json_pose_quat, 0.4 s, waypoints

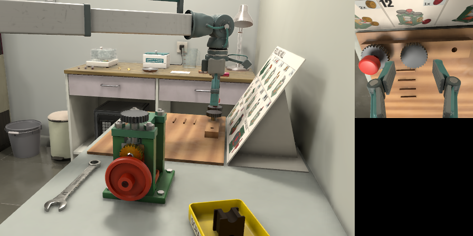R 912 481 97, 0 0 -100, -1 -100 0, 59. Base. Camera 931 -569 336, -13 95 -28, 99 14 3
{"arm": {"position": [0.912, 0.481, 0.097], "rotation": [0.000, -1.000, 0.007, 0.001], "gripper": 0.059}, "base": [0.000, 0.000, 0.000]}

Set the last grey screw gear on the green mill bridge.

{"arm": {"position": [0.912, 0.481, 0.056]}}
